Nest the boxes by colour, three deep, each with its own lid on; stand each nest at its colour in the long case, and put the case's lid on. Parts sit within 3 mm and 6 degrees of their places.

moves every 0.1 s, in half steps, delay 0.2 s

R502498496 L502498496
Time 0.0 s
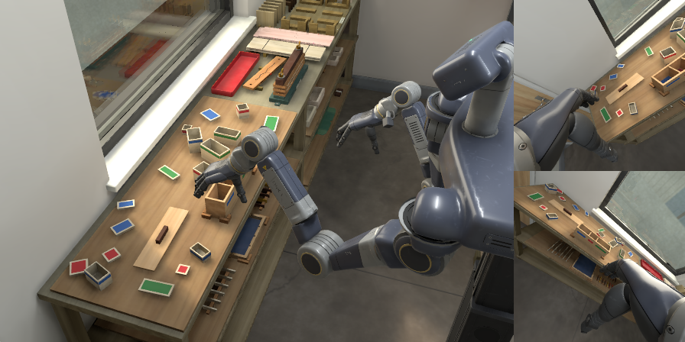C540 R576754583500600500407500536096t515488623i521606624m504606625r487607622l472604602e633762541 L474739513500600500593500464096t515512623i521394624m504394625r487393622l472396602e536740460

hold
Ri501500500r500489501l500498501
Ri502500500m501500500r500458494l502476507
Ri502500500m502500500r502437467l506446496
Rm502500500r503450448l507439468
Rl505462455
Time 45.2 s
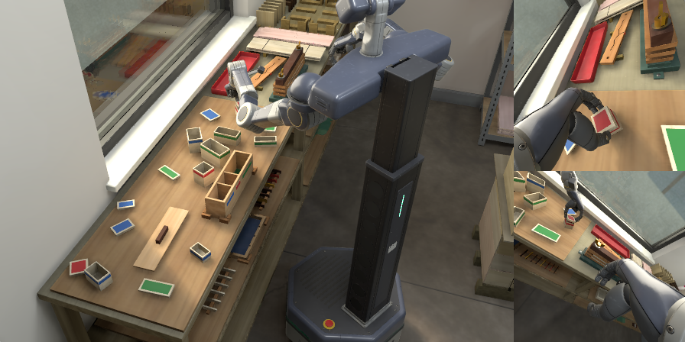C540 R584771750500600500409500541043t515517625i523576625m507576625r490541566l478539560e668749703 L479809734511599492528489405041t515481624i524425625m506425625r490458556l478458551e493762636

L502508496509500513500
L505514494508500515500
L506516492507500513500
L505514494505500507500
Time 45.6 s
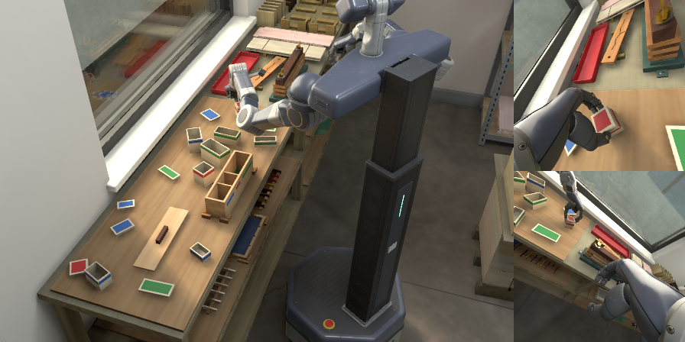C540 R584771750500600500409500541043t515517625i523576625m507576625r490541566l478539560e668749703 L478811734506600496528494404041t516481624i524425625m506425625r490457556l478458551e493764634

hold
hold
L501482494
L499452488500500500500
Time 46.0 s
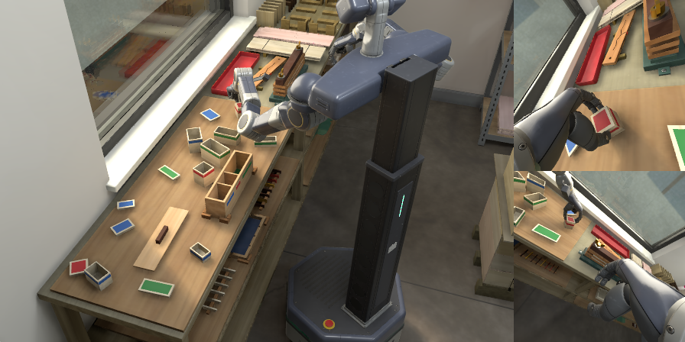C540 R584771750500600500409500541043t515517625i523576625m507576625r490541566l478539560e668749703 L478812734500600500529500404041t515481624i524425625m506425625r490457556l478458551e493767631

L492426476502498501500e476490486
L488420453500494500500
L479428431499492497500
L473442415499490497500
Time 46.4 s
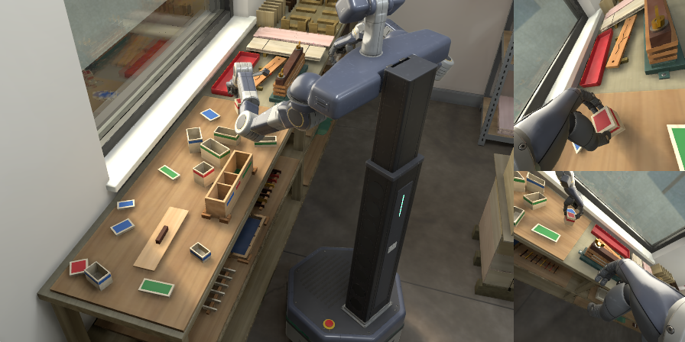C540 R584771750500600500409500541043t515517625i523576625m507576625r490541566l478539560e668749703 L478803732500600500529500404041t516481624i524425625m506425625r490457556l478458551e490767629

L470460404497488496500
L470476400497488496500
L469484397498486495500
L468492394498484495500e498528432
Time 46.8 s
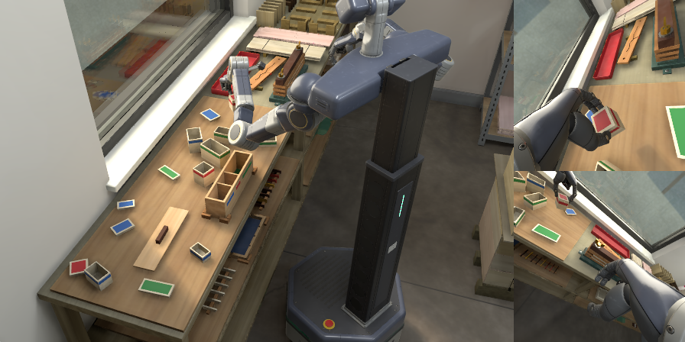C540 R584771750500600500409500541043t515517625i523576625m507576625r490541566l478539560e668749703 L472790715501600500537500407041t516481624i524425625m506425625r490457556l478458551e486770619

L466496394497484496500
L466500394497484496500
L468502394497484496500
L468500394498486495500
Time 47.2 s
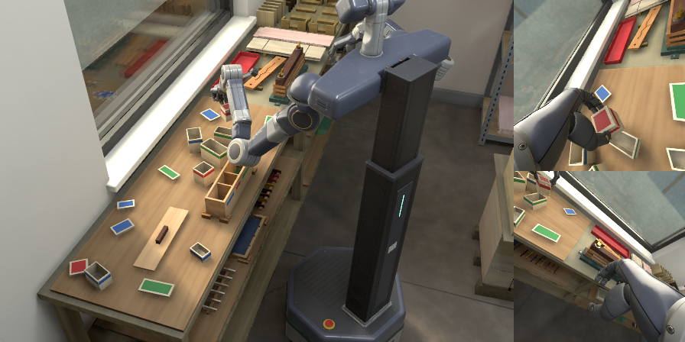C540 R584771750500600500409500541043t515517625i523576625m507576625r490541566l478539560e668749703 L466788692504600500547498412041t516481624i524425625m506425625r490457556l478458551e486777603

L468500394498486495500
L468500394497484496500
L467500396497484496500e522516451
L467502396500484496500
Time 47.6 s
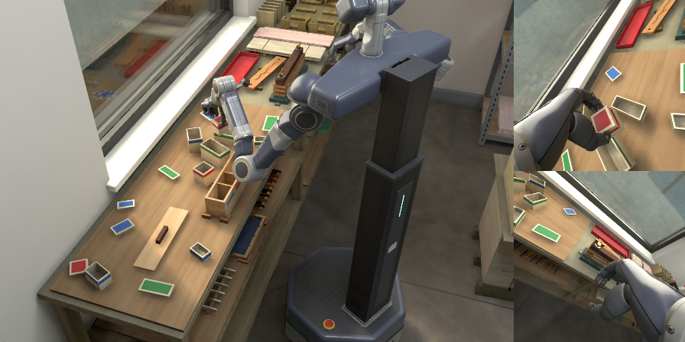C540 R584771750500600500409500541043t515517625i523576625m507576625r490541566l478539560e668749703 L459788669507600500557496418041t516481624i524425625m506425625r490457556l478458551e492784591

L468504394500484496500
L469504397497486496500
L470504404497488496500
L474508413499488497500
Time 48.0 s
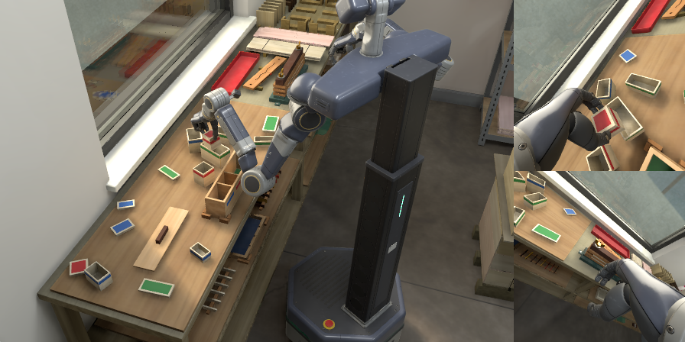C540 R584771750500600500409500541043t515517625i523576625m507576625r490541566l478539560e668749703 L452788646510600501567494426041t516481624i524425625m506425625r490457556l478458551e498788581

L480512434501490498500
L487514455499494497500
L494514477
L499510493
